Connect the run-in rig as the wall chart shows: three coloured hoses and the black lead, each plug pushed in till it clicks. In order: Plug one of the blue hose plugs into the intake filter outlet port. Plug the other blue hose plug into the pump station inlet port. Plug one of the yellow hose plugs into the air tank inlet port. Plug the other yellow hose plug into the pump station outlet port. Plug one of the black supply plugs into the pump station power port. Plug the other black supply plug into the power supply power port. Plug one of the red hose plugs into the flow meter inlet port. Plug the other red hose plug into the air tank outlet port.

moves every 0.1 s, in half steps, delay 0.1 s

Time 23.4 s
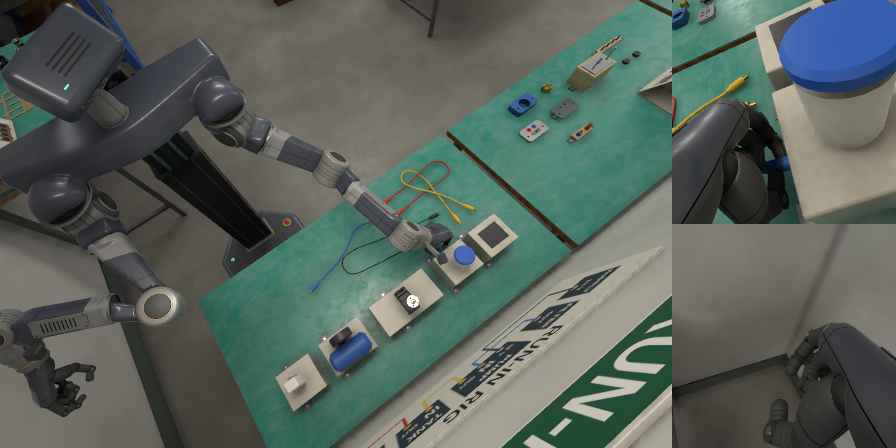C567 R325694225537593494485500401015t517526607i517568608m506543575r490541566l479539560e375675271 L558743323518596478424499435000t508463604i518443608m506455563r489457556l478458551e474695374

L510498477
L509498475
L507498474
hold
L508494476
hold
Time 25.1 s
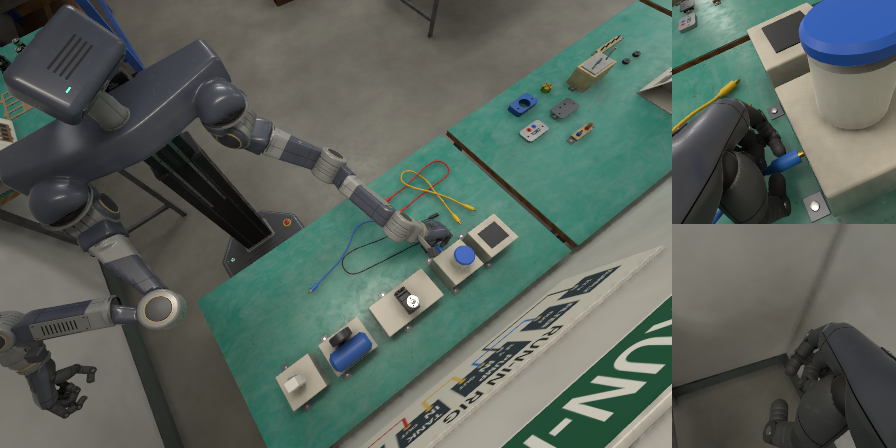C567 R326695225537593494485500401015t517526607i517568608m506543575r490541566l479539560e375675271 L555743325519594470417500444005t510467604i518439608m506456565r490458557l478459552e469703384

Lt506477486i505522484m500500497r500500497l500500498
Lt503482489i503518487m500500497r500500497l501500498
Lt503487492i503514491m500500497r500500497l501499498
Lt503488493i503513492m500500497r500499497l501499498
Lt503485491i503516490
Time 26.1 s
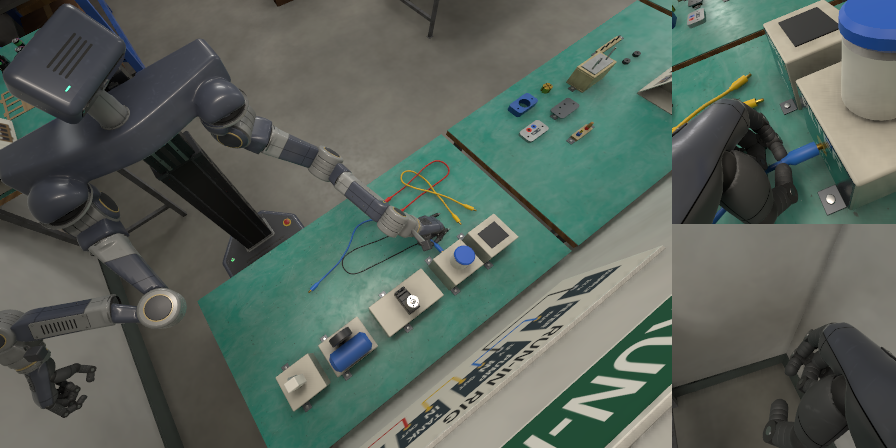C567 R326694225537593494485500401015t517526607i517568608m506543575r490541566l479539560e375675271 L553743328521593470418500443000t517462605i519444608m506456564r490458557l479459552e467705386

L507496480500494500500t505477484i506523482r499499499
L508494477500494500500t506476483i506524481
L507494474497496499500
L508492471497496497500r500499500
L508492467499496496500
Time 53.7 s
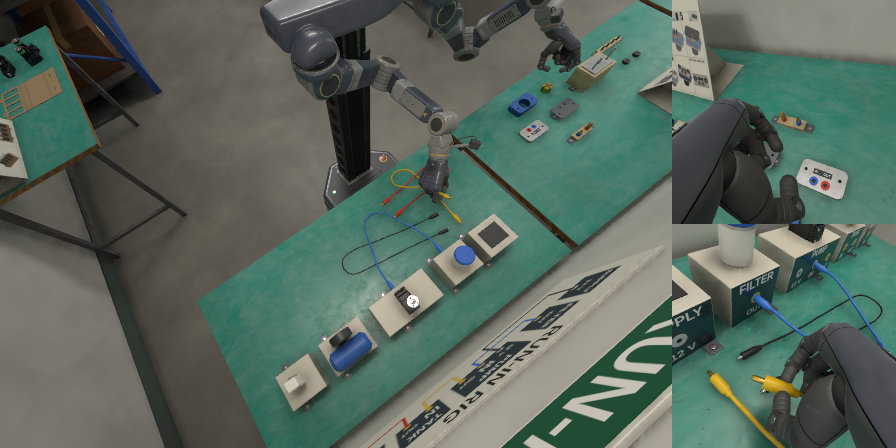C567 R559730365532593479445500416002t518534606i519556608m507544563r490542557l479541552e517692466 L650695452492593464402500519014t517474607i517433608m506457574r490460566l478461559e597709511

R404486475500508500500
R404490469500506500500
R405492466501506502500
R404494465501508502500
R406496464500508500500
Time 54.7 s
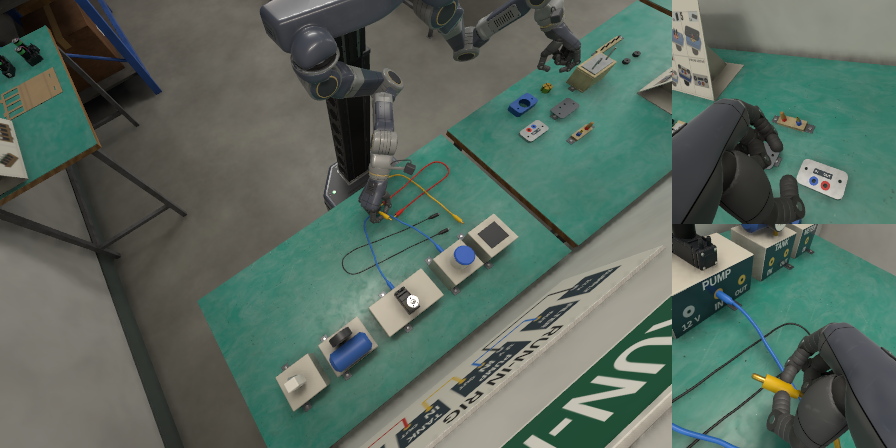C567 R510725345528593476435500424002t518534606i519556608m507545563r490542556l478542551e520700453 L650695452492593464402500519014t517474607i517433608m506457574r490460566l478461559e597709511

R427510430500508500500e517516405
R427510428498508501500e509512404
R428510427498506501500
R432510426500506500500
R437512422500508500500
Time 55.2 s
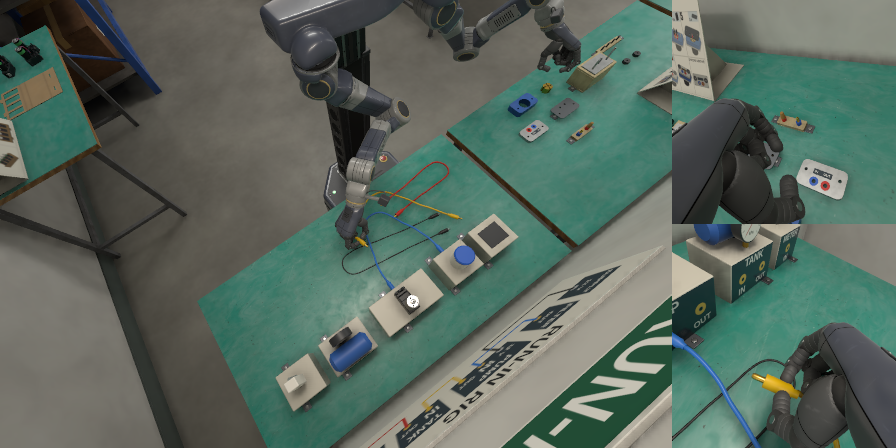C567 R491728325526593474431500428002t518534606i519556608m507545563r490542556l478542551e524704426 L650695452492593464402500519014t517474607i517433608m506457574r490460566l478461559e597709511

R447516415498510501500
R459520413498512501500
R467522410498512501500
R470522408498512501500e489472416
R473524414498512501500
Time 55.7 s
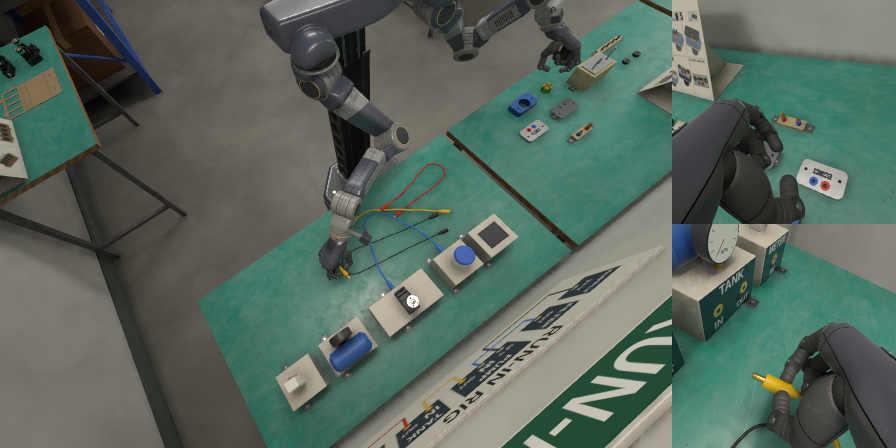C567 R479733301524593473425500434002t518534606i519556608m507545563r490542556l478542551e521702401 L650695451492593464402500519014t517474607i517433608m506457574r490460566l478461559e596709511

R480526422497512499500
R485528435498510501500
R490526448498508501500
R494520464498506501500
R496512478500506500500
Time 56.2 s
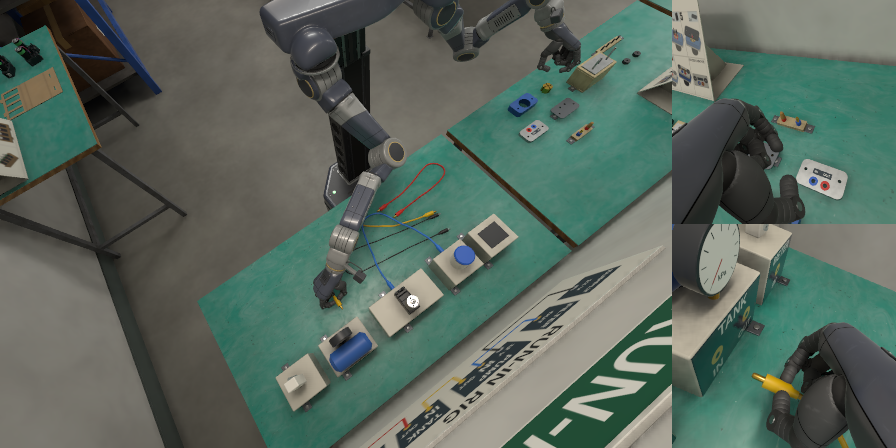C567 R473741281521593470419500442002t518534606i519556608m507545563r490542556l478542551e516697384 L650695451492593464402500519014t517474607i517433608m506457574r490460566l478461559e596709511

R499506492
R499500498497500499500
hold
hold
hold
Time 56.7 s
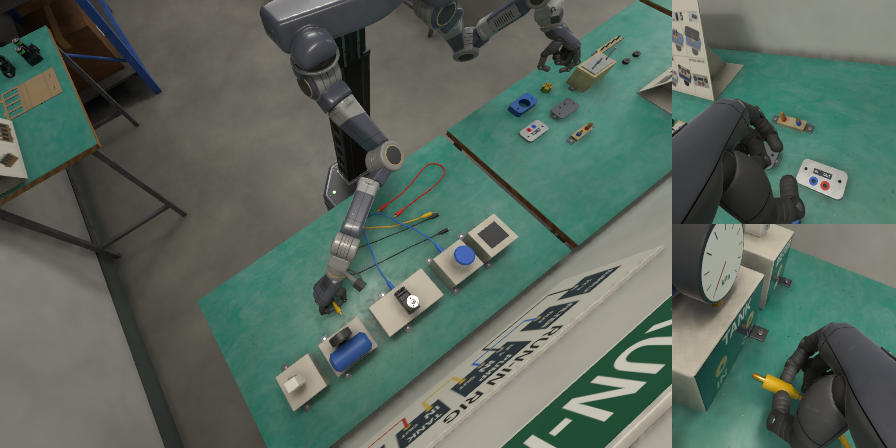C567 R473743278520593469417499444002t518534606i519556608m507545563r490542556l478542551e514696382 L650695451493593464402500519014t517474607i517433608m506457574r490460566l478461559e596709511

hold
R499500503
R499502503
R498500501502500499500
R500500500t501514494i503485490r500501500
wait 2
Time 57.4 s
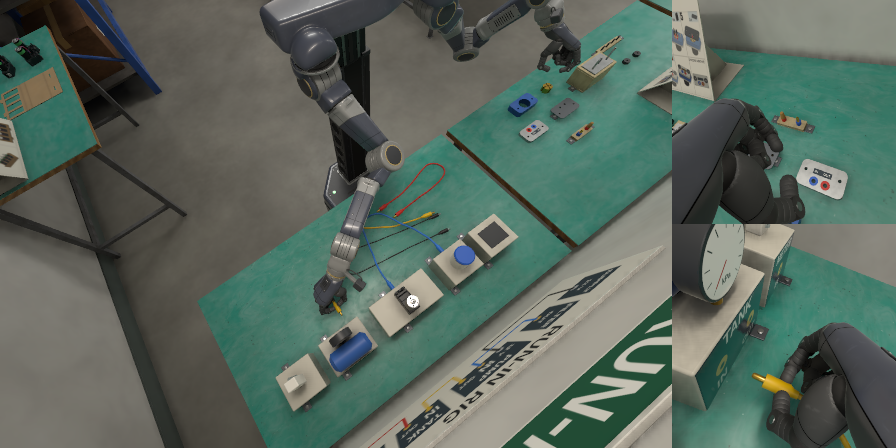C567 R473743278520593470417500444002t518534606i519556608m507545563r490543556l478542551e514696382 L650695451493593464402500519014t517474607i517433608m506457574r490460566l478461559e597709511

R505498491503496503500
R512498480509494505500
R512500476
R512500480
R509498486501500502500
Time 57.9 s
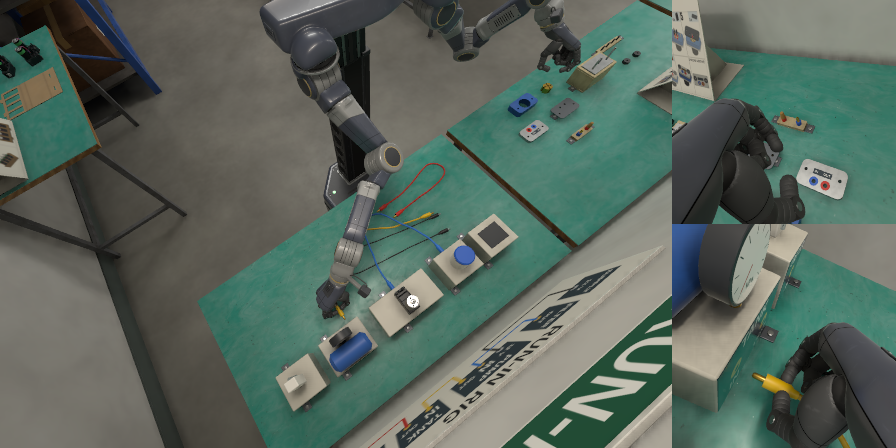C567 R476743275519595474419500442002t518534606i518556608m507545563r490543556l478542551e513694379 L650695451493593464402500519014t517474607i517433608m506457574r490460566l478461559e597709511

R507498491
R504500494
R503500492
R503498492
R504498494
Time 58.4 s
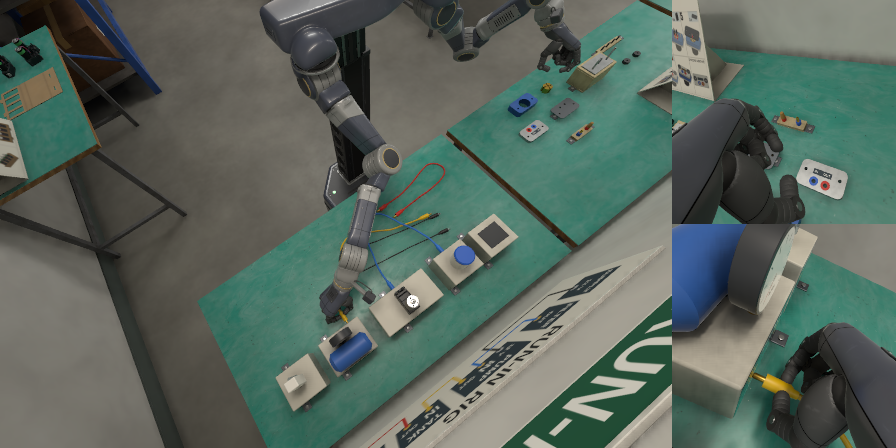C567 R478743272518595474419500442002t518534606i518556608m507545563r490543556l478542551e512693377 L650695451493593464402500519014t517474607i517433608m506457574r490460566l478461559e596709511

hold
hold
hold
R504500499499500498500t502516491i504483487
R505500496499502498500t503524485i506477480
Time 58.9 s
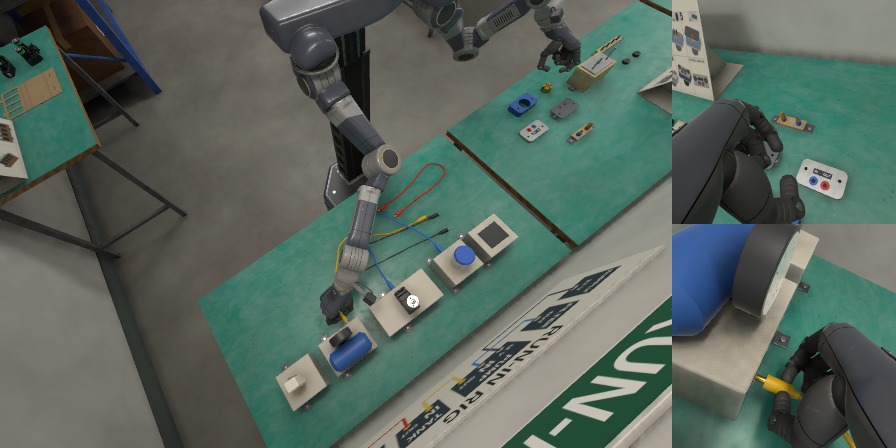C567 R478743271518595474419500442002t517534606i518556608m507545563r490543556l478542551e511693376 L650695451493593464402500519014t517474607i517433608m506457574r490460566l478461559e597709511

R508498493500504500500t503526484i506476479
R511498489500504500500t504526484
R514498486500506500500i506475478
R514498486500508500500
R517496483497508499500
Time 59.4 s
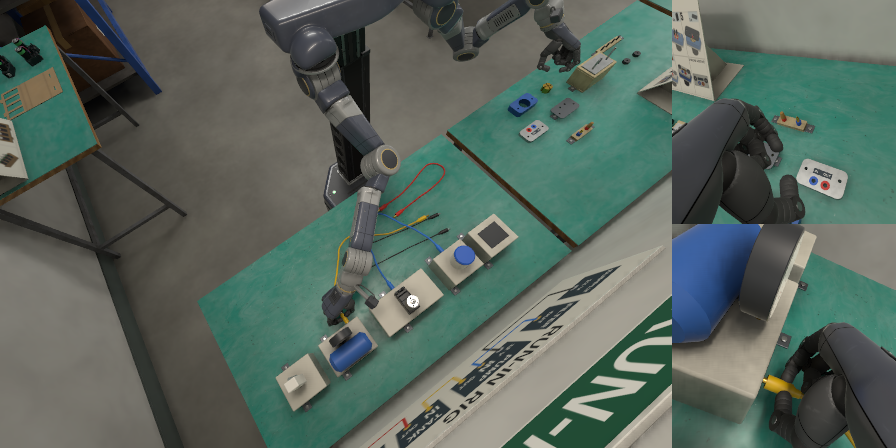C567 R479743270516595474416500446001t516535606i519557608m507545563r490543556l478542551e511692375 L650695452493593464402500519014t517474607i517433608m506457574r490460566l478461559e597709511

R521498481497506499500
R524498478500506500500t507526482i506475480
R524496478500504500500
R522496480
R518496486497500499500
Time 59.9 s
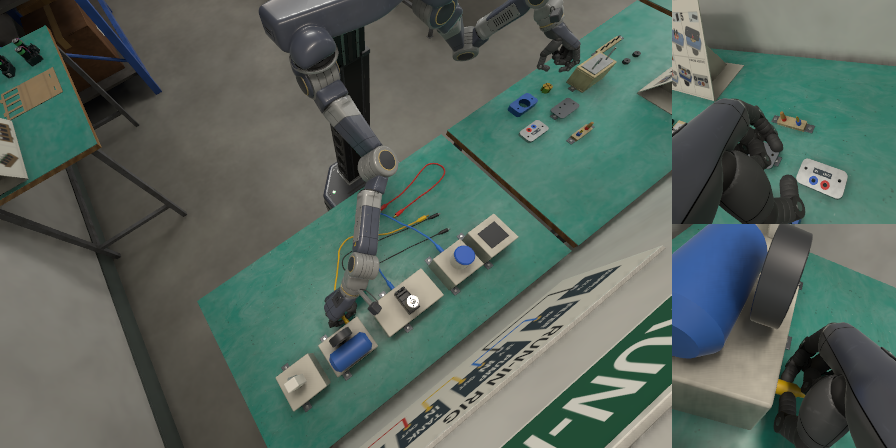C567 R480743268514595473412500453000t512536605i518557608m507545563r490543556l478542551e509691373 L650694452493593463402500519014t517474607i517433608m506457574r490460566l478461559e597709511

R518496485497498499500
hold
hold
R515498488499490498500e506490498
R510498492499484498500t507519488i505480486
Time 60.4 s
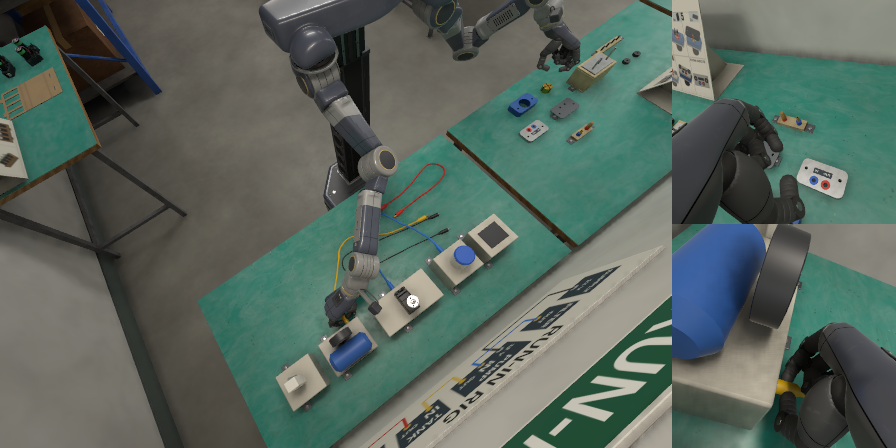C567 R480743268514595472412500453000t512536605i518557608m507545563r490543556l478542551e509691373 L650694452493593463402500519014t517474607i517433608m506457574r490460566l478461559e597709511

R507500495500480500500t502507496i501492496
R503500497500482500500t499499500i500501500
R505500496500488500500t499498500i500502500
Rt499497500i500502500
R502500499t500496500i500503500
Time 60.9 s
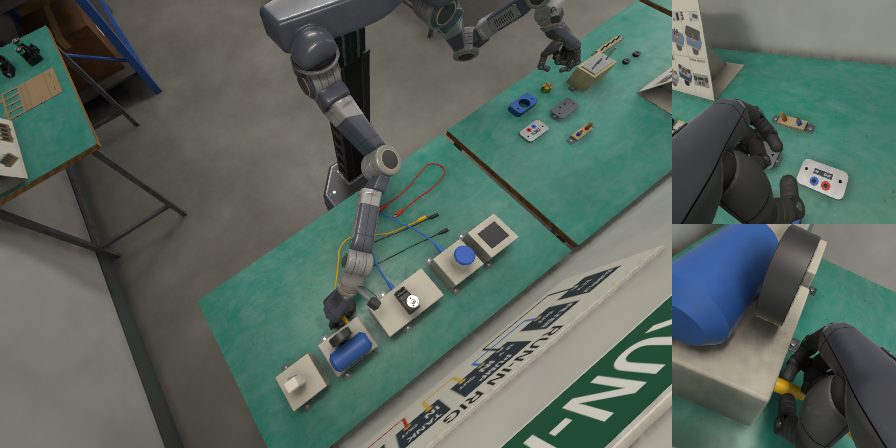C567 R481743268518595474418500443003t512534606i518559609m507545563r490543556l478542551e511691374 L650695452493593464402500519014t517474607i517433608m506457574r490460566l478461559e597709511

R499496503t502490502i499509499m500499505r500498503l500499504
R498488507t504491502i499510499m500498507r500499503l500499503
R500478511500498500500t504496500i499506499m500499509r500498507l501498506
R507468528500494500500t503501499i499501500r500499504l501499503
R517464549499490498500t502502499i500499500m499501504l500500503
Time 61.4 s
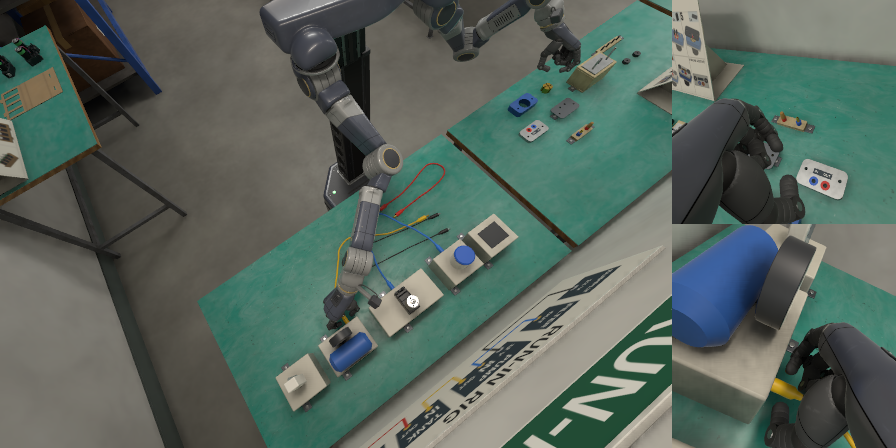C567 R481740270518595474419500441017t515525607i517569608m507543571r490541561l478540555e512691375 L650695451493593464402500519014t517474607i517433608m506457574r490460566l478461559e597709511

R532470571499482498500i500499500r500500502l500500502e550508562
R544478586500476500500m500500502r500500502
R555486590500468500500r500500502
R561494590499460498500r500500502l501500501
R564498587501456497500
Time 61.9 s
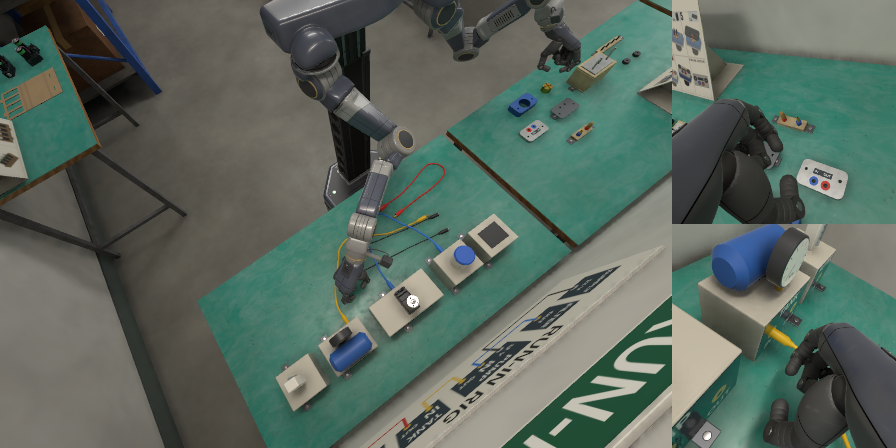C567 R493733291524594478434499424015t517526606i517568608m506543574r490541564l478540558e523695392 L650695452493593464402500519014t517474607i517433608m506457574r490460566l478461559e596709511

R567500583501456497500e505530578
R569502582501454497500r500499501l500499501e497530574
R568502585501454497500e488532573
R568502585501454497500e482530569
R570502584501454497500e478528564
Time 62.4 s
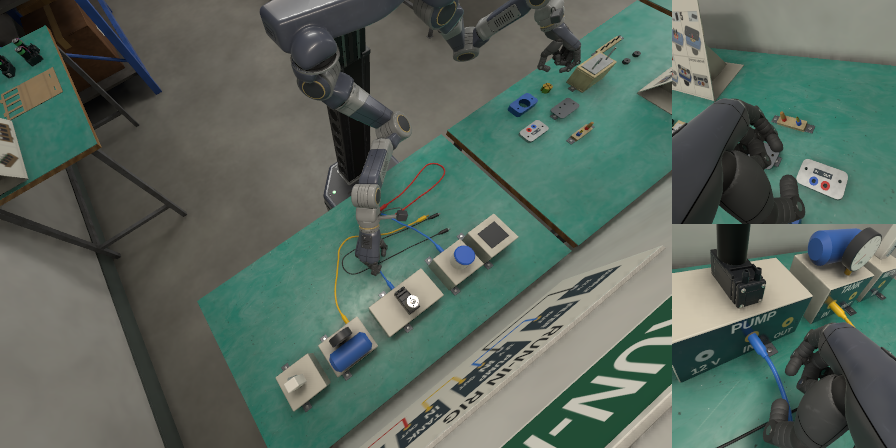C567 R512733314532594490471500404015t517526606i517568608m507543574r490540566l478539560e523704415 L650695452492593464402500519014t517474607i517433608m506457574r490460566l478461559e596709511

R570502584501454497500e474526560
R570502584501454497500e471524557
R569502582503454497500e469520551
R567504583503456497500e469516547
R563512578501458497500e469516542
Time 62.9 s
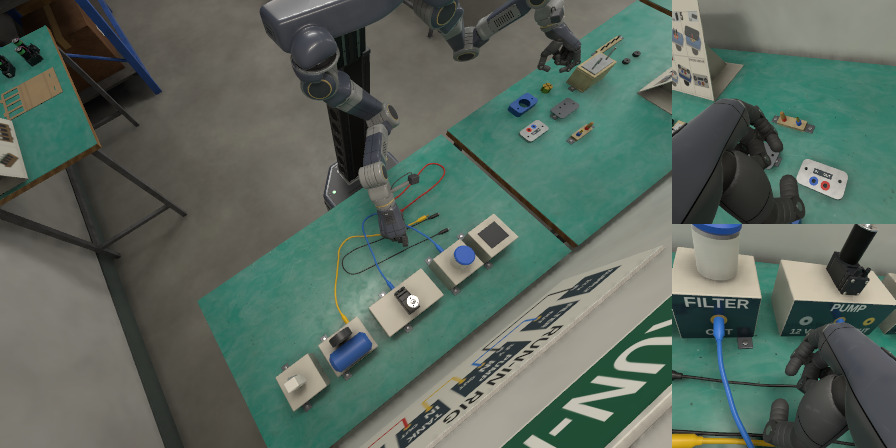C567 R531733338535594505514500401015t517526606i517568608m507543574r490540566l478539560e516711432 L650695452492593464402500519014t517474607i517433608m506457574r490460566l478461559e597709511

R556522571501462497500e468516538
R544534556501470497500
R531546541501478497500
R519542527502486499500
R511528517502492499500
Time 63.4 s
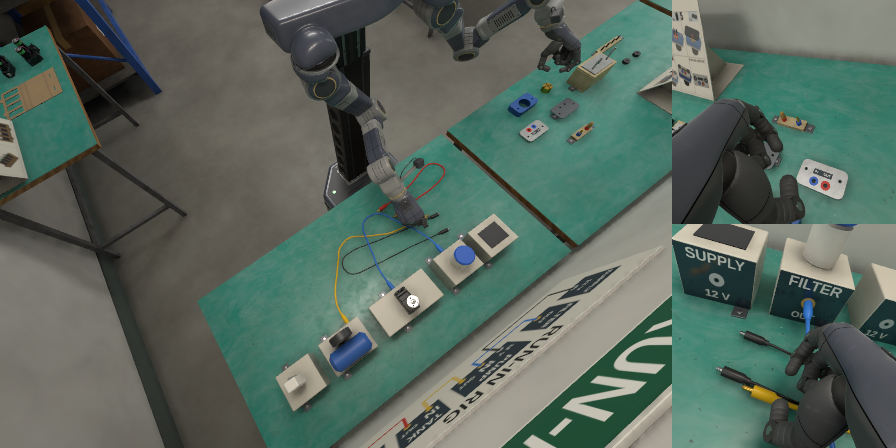C567 R544741353534593514540499408015t517526606i517568608m507543574r490540566l478539560e506715442 L650695452492593464402500519014t517474607i517433608m506457574r490460566l478461559e597709511

R503512507
R499504503500498500500
hold
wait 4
R497498499
hold
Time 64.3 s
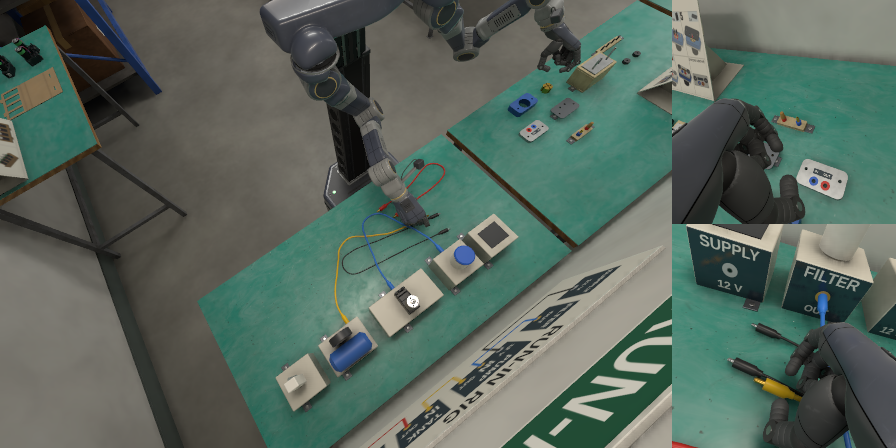C567 R545745355533593516544500410015t517526606i517568608m507543574r490540566l478539560e504716443 L650695452492593464402500519014t517474607i517433608m506457574r490460566l478461559e597709511

R498498501
hold
hold
R500514496499502498500t500501500i500499500
R505526490499504498500t501504499i501496499m500500499r500500499l501501499
R501528491t500501500i500499500m499500500r500501500l501500500
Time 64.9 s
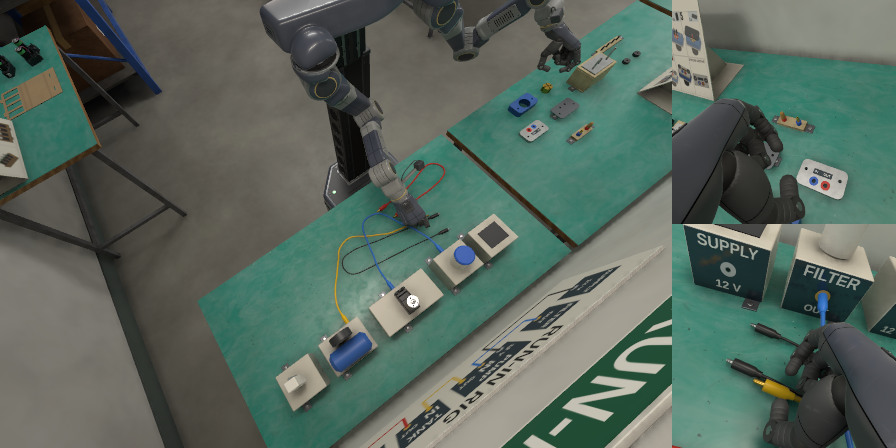C567 R546746355534593516543500410014t517527606i517568608m507543574r490540566l478539560e504716443 L650695452492593464402500519014t517474607i517433608m506457574r490460566l478461559e597709511

R497524497500502500500t500503499i500497499m500500499r500500499l500500499
R498520501t500501501i500498501m500500501r500500501l500500501
R498516501t500501500i500498500m501500500r500499500l500501500
R498510501t501504499i501495499m500500498r500501498l500501498
Rt500500499i500498500m499500500r500501500l501500500
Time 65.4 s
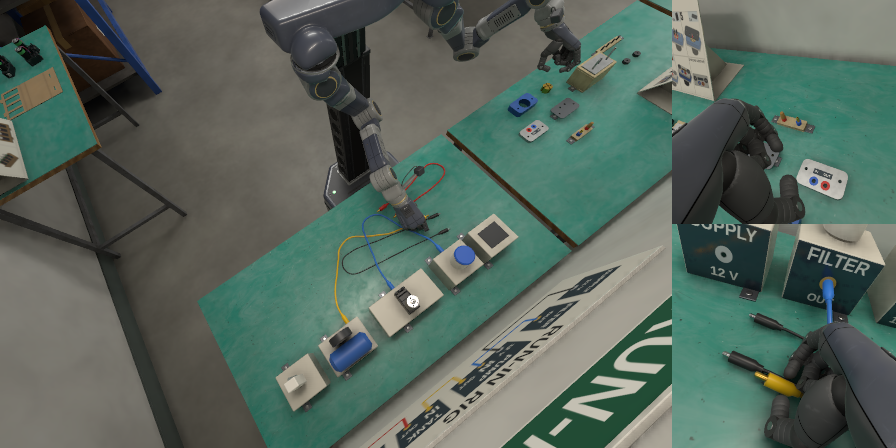C567 R546752354534593515542499409009t517530606i518564608m507543574r490540566l479539560e502717444 L650695452492593464402500519014t517474607i517433608m506457574r490460566l478461559e597709511

Rt500500501i500501500m499500501r500500501l500499500
Rt500501501i500497501l500499501
Rt500503501i500496500
Rt500504500
Rt500504500i501495500
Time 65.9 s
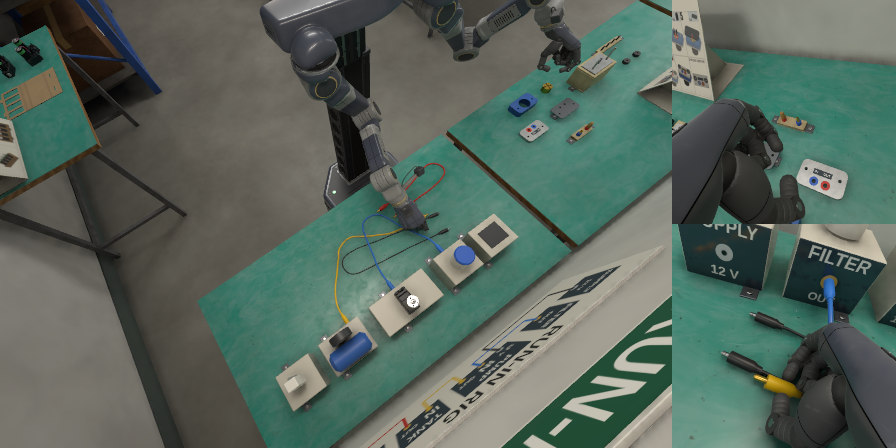C567 R546752354534593515542500409006t518532606i518561608m506543574r490540566l479539559e502717444 L650695452492593464402500519014t517474607i517433608m506457574r490460566l478461559e597709511

Rt500499500i501495500
Ri501494500
Ri501493499
Ri501493498
Rt500501499i500497497
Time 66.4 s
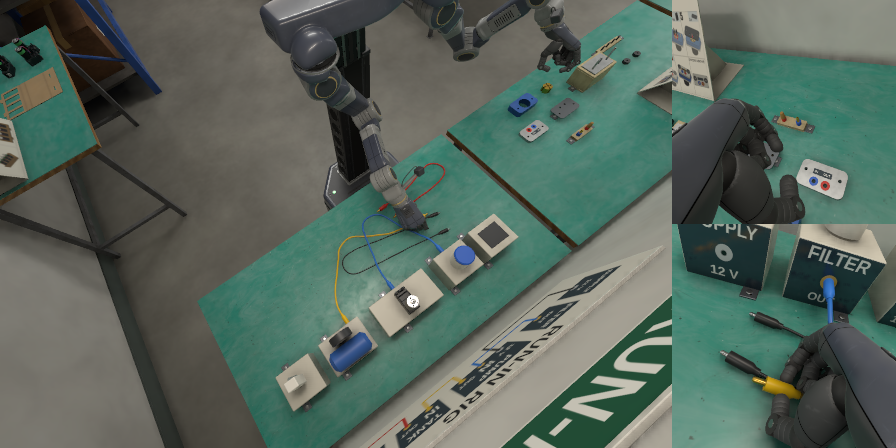C567 R546752354534593515542500409004t518531607i519557610m506543574r490540566l479539560e502717444 L650695451492593464402500519014t517474607i517433608m506457574r490460566l478461559e597709511

Rt500505498i501494496m500500499r500501499l500500499
Rt501509496i502491494m500500497r500500497l501500497
Rt501510496i502489494
Rm500500497r500500497l501501497
R497500499m501500497r500500497l501501497
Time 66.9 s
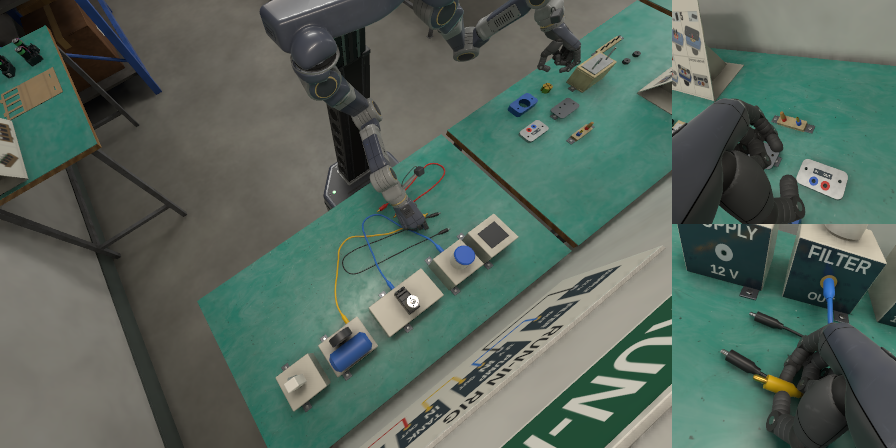C567 R546752354534593515542500409002t518534606i519557609m506543572r490540564l479539557e502717444 L650695451492593464402500519014t517474607i517433608m506457574r490460566l478461559e597709511

Rm500500497r500500497
R499500498m500500497r500500497l500500498
R499500498m500500497r500500497l500500498
hold
Rm500500497r500501497l500501498
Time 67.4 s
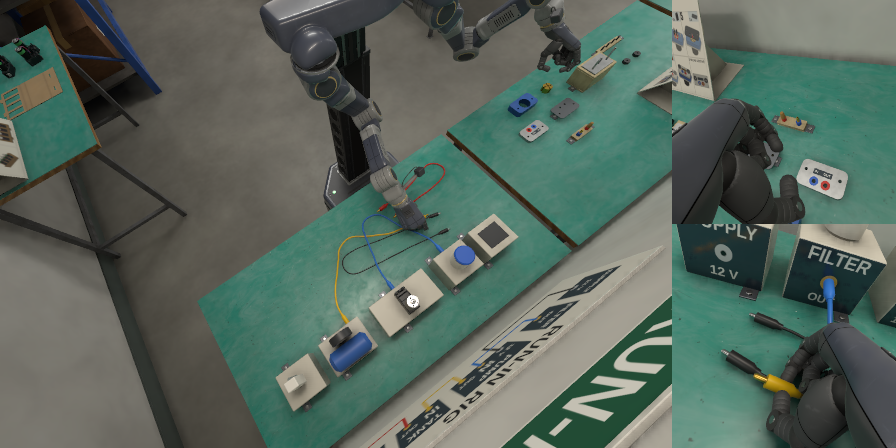C567 R546752353534593515542500409002t518534606i518557610m506543567r490540559l479540553e502717443 L650695452492593464402500519014t517474607i517433608m506457574r490460566l478461559e597709511

R497502499
hold
Rm500501498r499501499l500501499
hold
hold
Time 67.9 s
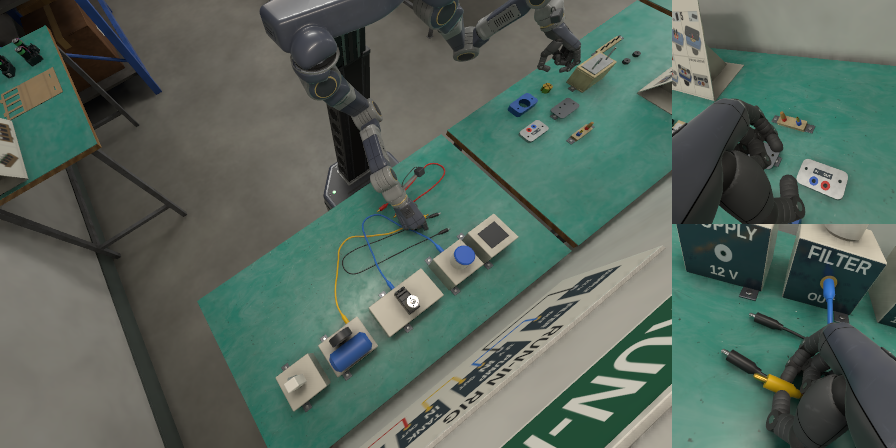C567 R546752353534593515542499409002t518534606i518557610m506544564r490541557l479541552e502717443 L650695452492593464402500519014t517474607i517433608m506457574r490460566l478461559e597709511

R497488499m500501499r500501499
R496472501
R494460507
R490458513
R493474509
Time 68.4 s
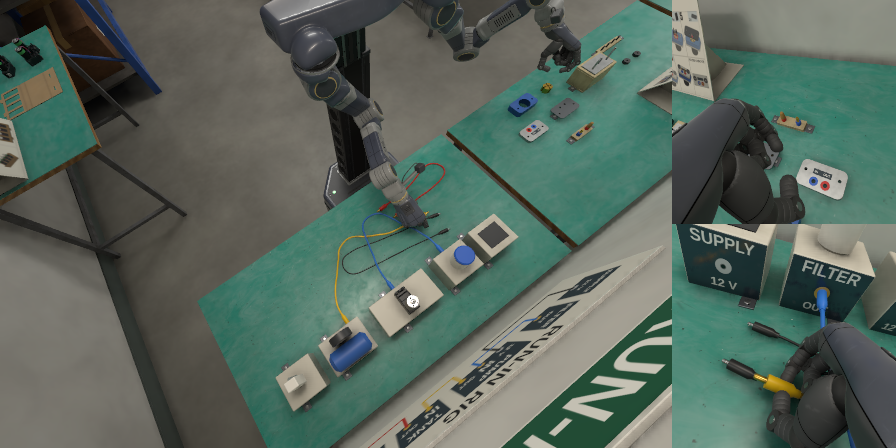C567 R546746354534593515542500409002t518534606i518557610m506545563r490542556l478542551e503717443 L650695451492593464402500519014t517474607i517433608m506457574r490460566l478461559e597709511

R497490503
hold
hold
R497492499t501510495i503487492r500501500e512494497
R493482498500502500500t501513493i503484490
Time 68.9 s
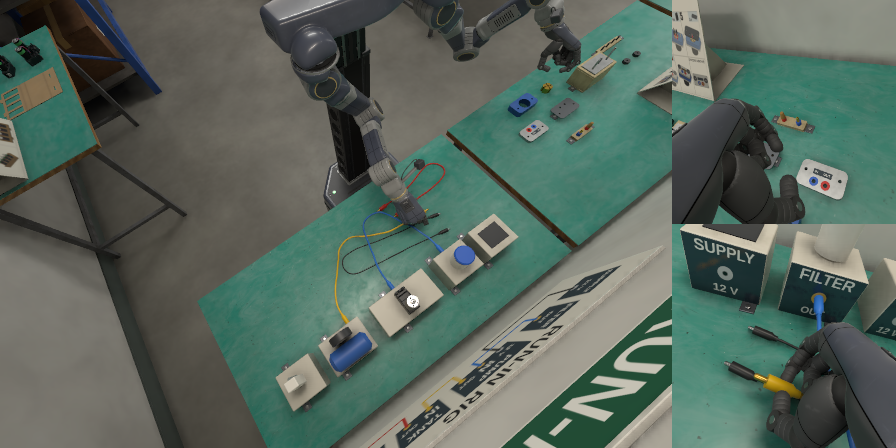C567 R545744355534593515542500409002t518534606i518557610m506545563r490542556l478542551e504716444 L650695451492593464402500519014t517474607i517433608m506457574r490460566l478461559e597709511

R483466500500510500500t501514493i504484489
R468456500500518500500
R450454494500524500500
R438458484500528500500
R428468470501530502500
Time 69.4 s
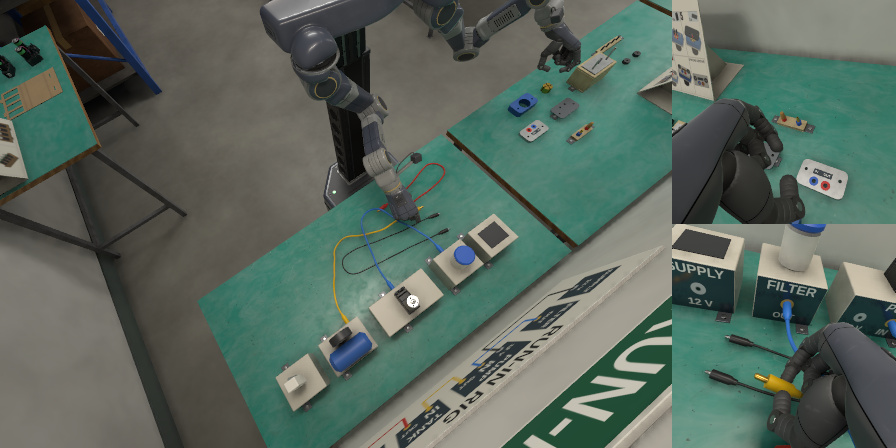C567 R537734353536593510528500404002t518534606i518556609m506545563r490543556l478542551e507714445 L650695452492593464402500519014t517474607i517433608m506457574r490460566l478461559e597709511

R423478462501528502500
R417482459500528500500
R413484459500528500500
R415490458500528500500
R420494456500528500500e516496453
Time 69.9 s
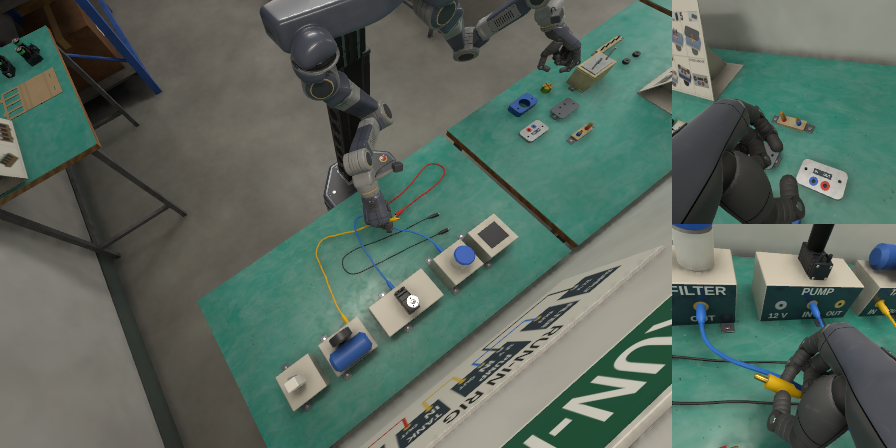C567 R516728342537593500501500400002t518534606i518556609m506545563r490543556l478542551e511714437 L650695451492593464402500519014t517474607i517433608m506457574r490460566l478461559e597709511

R431500444501528502500
R441506431501530502500
R442508430500530500500
R441508433498530501500
R450510438498532501500
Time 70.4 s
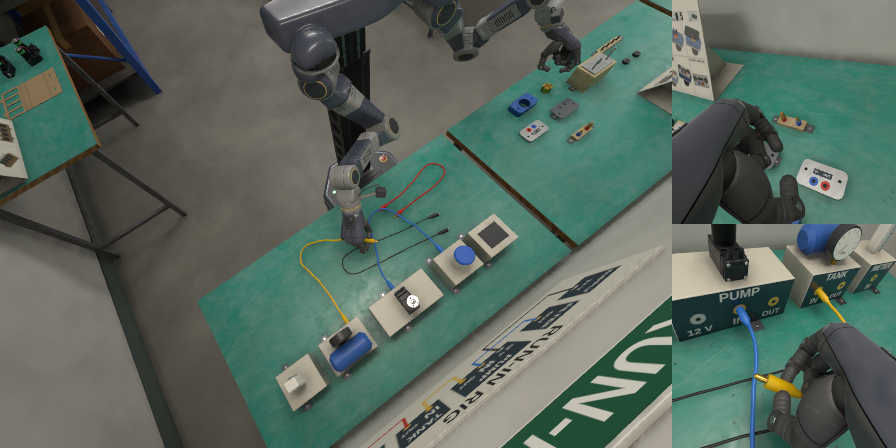C567 R499729325536593491474501404002t518534606i518556609m506545563r490543556l478542551e515712421 L650695451492593464402500519014t517474607i517433608m506457574r490460566l478461559e596709511

R464516441498536501500
R483522440500542500500
R498526441501546502500e537460475
R508528439499544503500e537458473
R511530440498542501500
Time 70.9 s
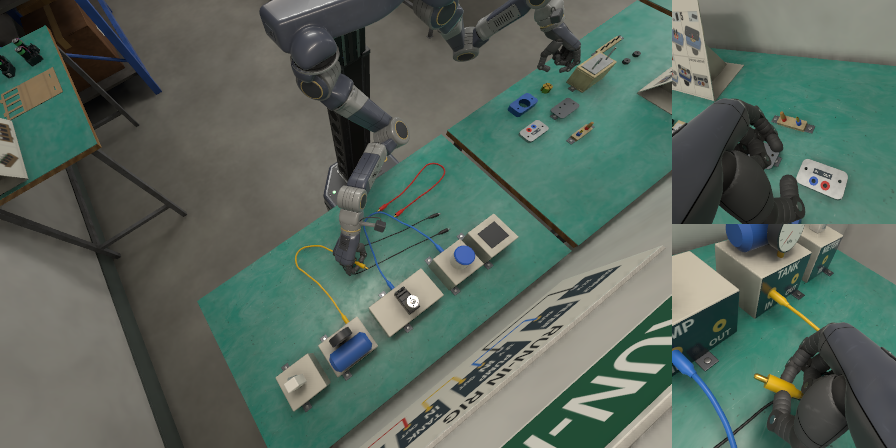C567 R493735307529593480440501420002t518534606i518556609m506545563r490543556l478542551e522705410 L650695451493593464402500519014t517474607i517433608m506457574r490460566l478461559e596709511

R514532447498536501500
R512532454500530500500
R508524467500522500500
R505514481498514501500
R503506492
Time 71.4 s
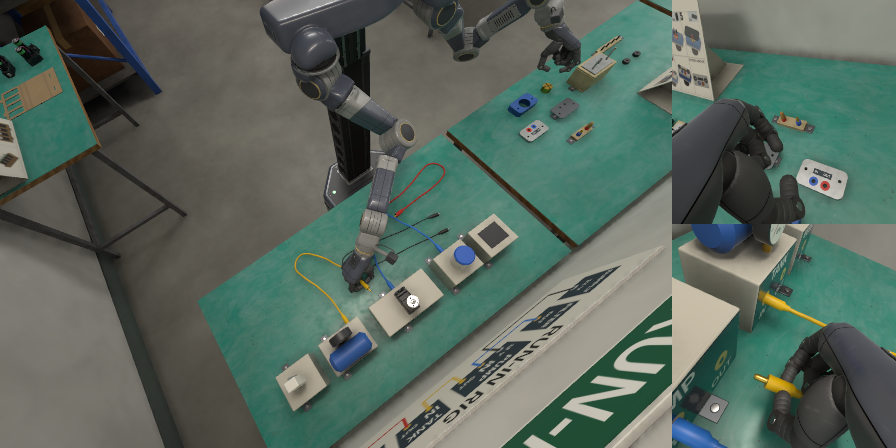C567 R495743295522594472420500439002t518534606i518556609m506545563r490543556l478542551e525698402 L650695451492593464402500519014t517474607i517433608m506457574r490460566l478461559e597709511

R499502498500502500500
hold
hold
R508502493506510504500
R515502483511518506500
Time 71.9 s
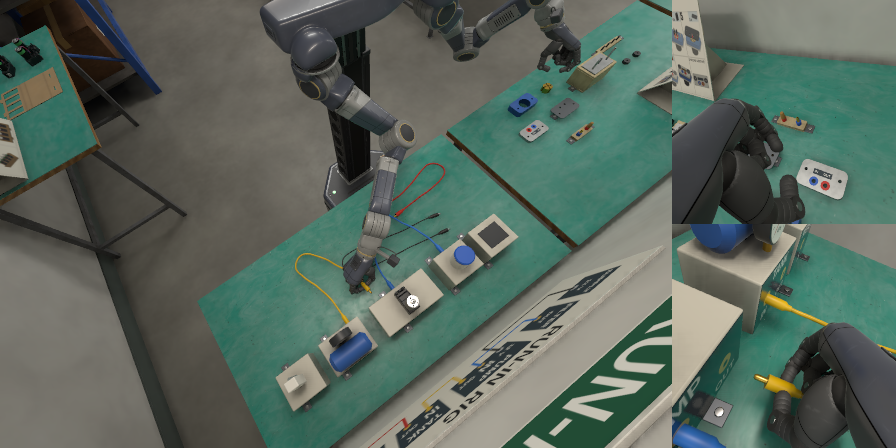C567 R496744294520594472419500442002t518534606i518556609m506545563r490543556l478542551e525698401 L650695452493593464402500519014t517474607i517433608m506457574r490460566l478461559e597709511

R515498477509512505500
R511498479503504501500
R508498486
R507498491
R503500492
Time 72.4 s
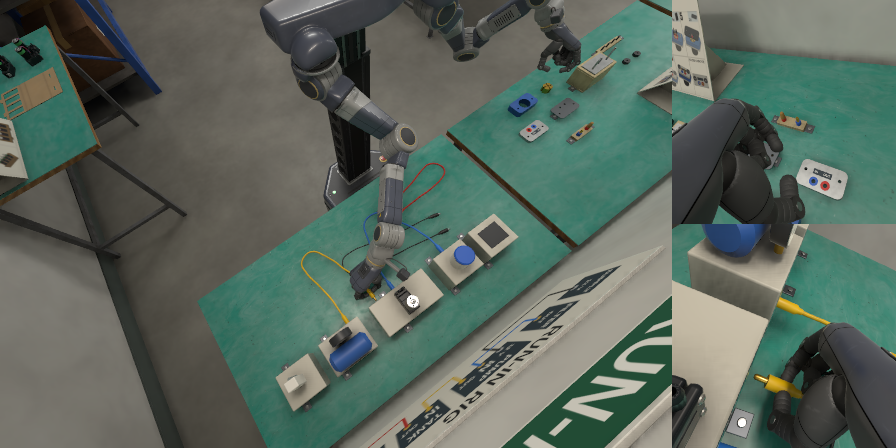C567 R500744289516596475415500448002t517534606i518556609m506545563r490543556l478542551e525694394 L650695451492593464402500519014t517474607i517433608m506457574r490460566l478461559e597709511

R504500494
R502498495
R503498497
hold
R502496499
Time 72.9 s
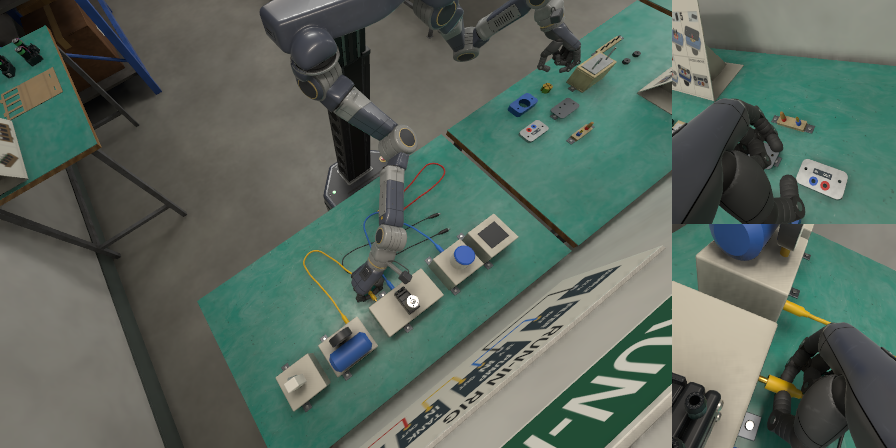C567 R501744287516596475415500448002t517534606i518556609m506545563r490543556l478542551e524694393 L650695451493593464402500519014t517474607i517433608m506457574r490460566l478461559e597709511

R501496497
R501496497
hold
R502496499
hold
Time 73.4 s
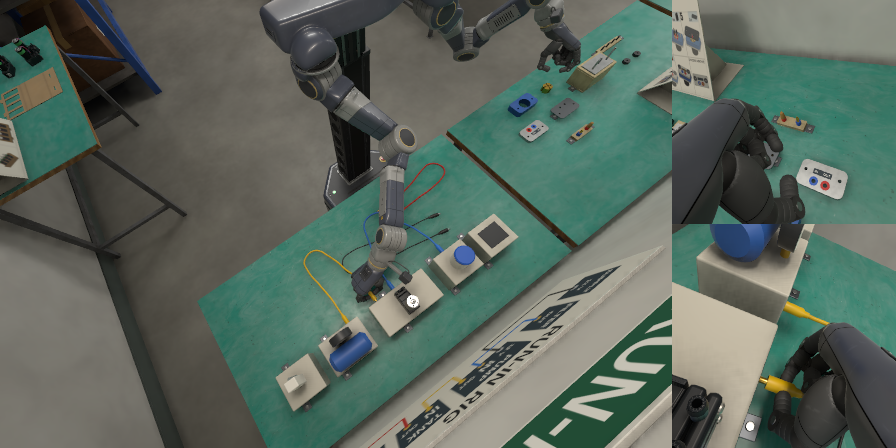C567 R501743287516596475415500448002t517534606i518556609m506545563r490543556l478542551e524693392 L650695451493593464402500519014t517474607i517433608m506457574r490460566l478461559e597709511

hold
R503498497t503517491i504482488
R505496496500502500500t504524484i506475481
R508496493500504500500t505526482i507474479
R509496490499506498500
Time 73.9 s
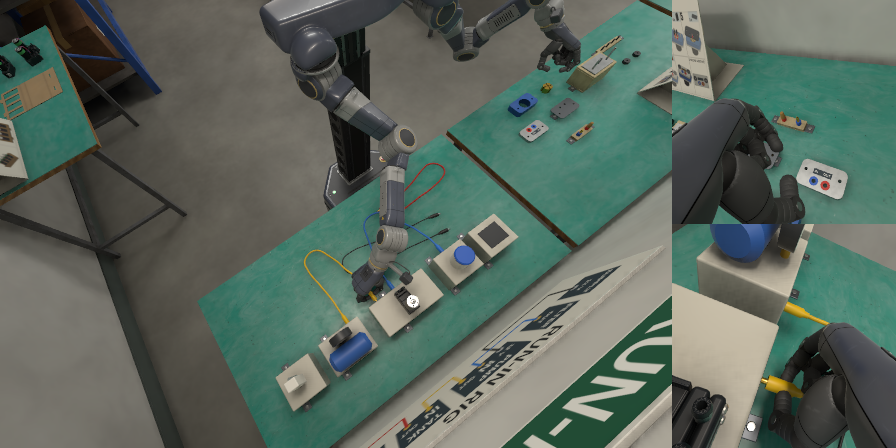C567 R501743287515596475414500449002t517535606i518556609m506545563r490543556l478542551e524693392 L650695452493593464402500519014t517474607i517433608m506457574r490460566l478461559e597709511

R511496489499506498500
R514496486498506501500
R515496483498506501500
R519494482499508498500
R520494479499506498500
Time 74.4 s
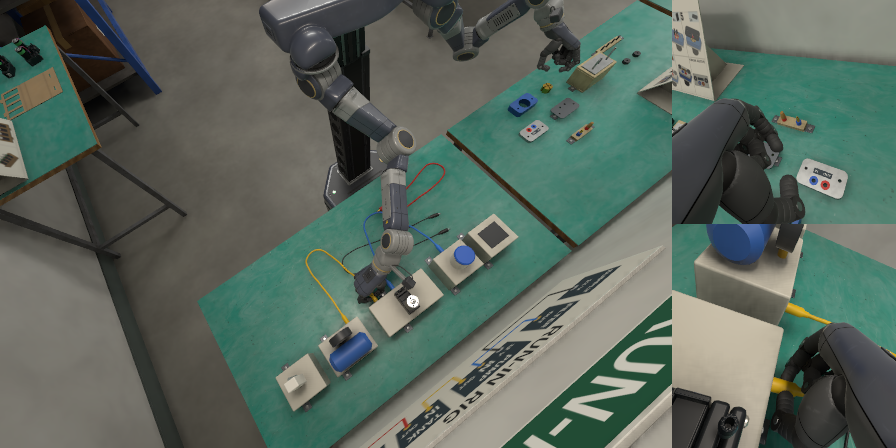C567 R502743285513596475410500456000t515535606i518557609m506545563r490543556l478542551e523692389 L650694452493593463402500519014t517474607i517433608m506457574r490460566l478461559e597709511

R519496482498506501500
L500500500
R516494485
Rt508524483i507473478
hold
R514494486499496498500
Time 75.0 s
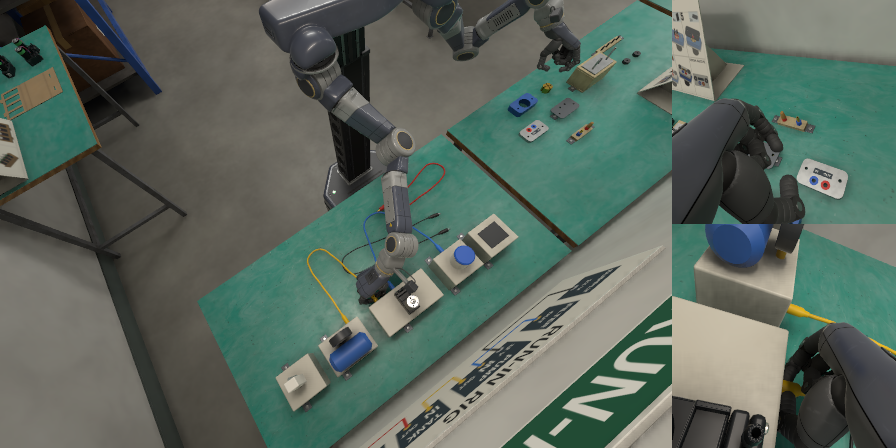C567 R503743284511596474408500460000t513536605i518557609m506545563r490543556l478542551e523691387 L650694452493593463402500519014t517474607i517433608m506457574r490460566l478461559e597709511

R511494489499490498500e506490500
R506496493499484498500t507519489i505478485e507494508
R503496497499482498500t502507497i502491496e506500510
R502496499498482501500t499499500i500501500
R502498499t499498499i500502499
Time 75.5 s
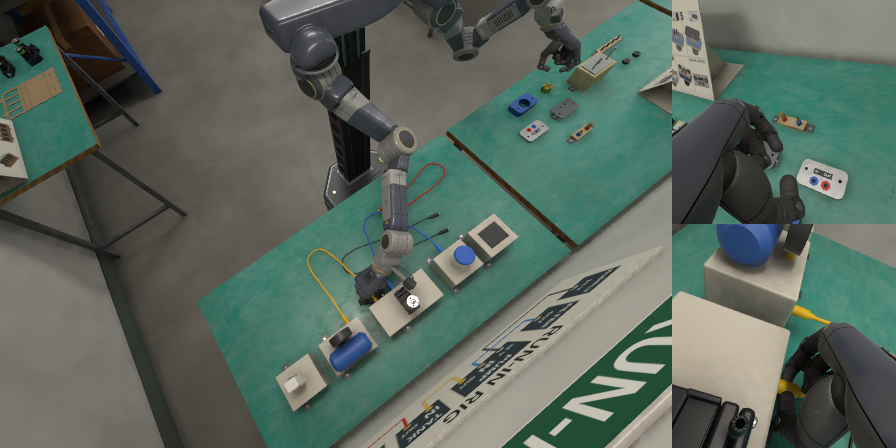C567 R503743284515596475412501452000t513536606i518557610m506545563r490543556l478542551e524691389 L650695452493593464402500519014t517474607i517433608m506457574r490460566l478461559e597709511

Rt499497500i499502499
Rt500496500i500502499
R498494501t502490501i499510498m500499505r500499502l501498502
R497488503t503494501i499510498m500498507r500498506l501497503
R497480510500498500500t504496500i499507498m500499508r500499504l500498505
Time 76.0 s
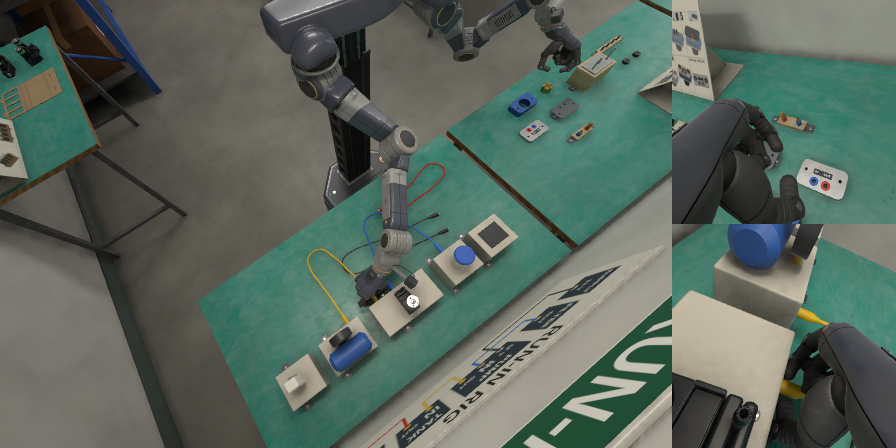C567 R504742284515596475414500448012t513528606i517565608m506544565r490542557l479541552e524692390 L650695452493593464402500519014t517474607i517433608m506457574r490460566l478461559e597709511

R507470528500494500500t503500500i500501500m500500506r500499503l500499504
R518464547499488498500i500498500m500500505r500500502e529494547
R533470567499482498500l500500502e532500569
R547478580499474498500r500500502e525508585
R560486582499464498500r500500502l500500502e516514590
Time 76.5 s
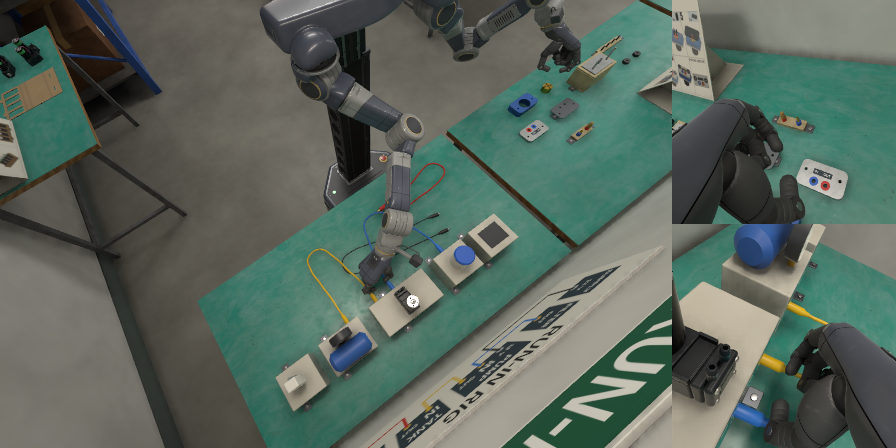C567 R509735296519595476421501439015t517526606i517568608m506543574r490541562l478539557e530691400 L650695452492593464402500519014t517474607i517433608m506457574r490460566l478461559e597709511

R569494576499458498500r500500502e508516585
R577498571499452496500r500500502l501500502e500516577
R582500567499450496500
R584500566499448496500r500499501
R583500568500448496500r500499501
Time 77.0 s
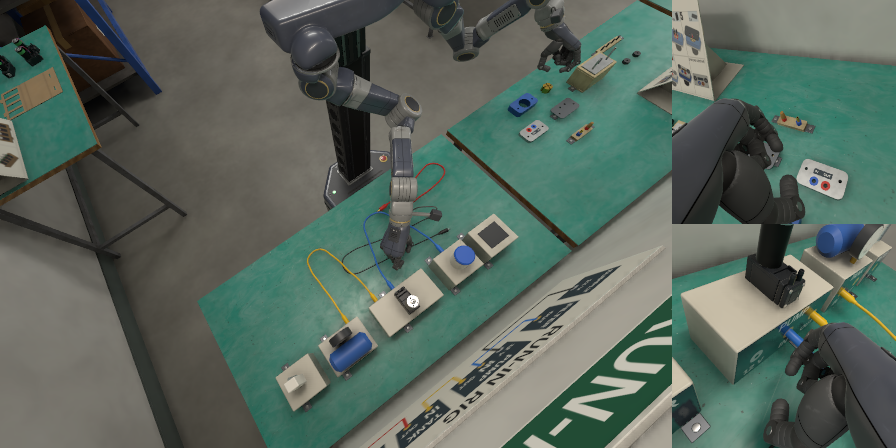C567 R531733316530594485453500412015t517526606i517568608m506543574r490541565l479539560e531696424 L650695452492593464402500519014t517474607i517433608m506457574r490460566l478461559e596709511

R583498568500448496500
R582500567499448496500e482516541
R575508565499452496500
R567518560499458496500
R551534549501466497500
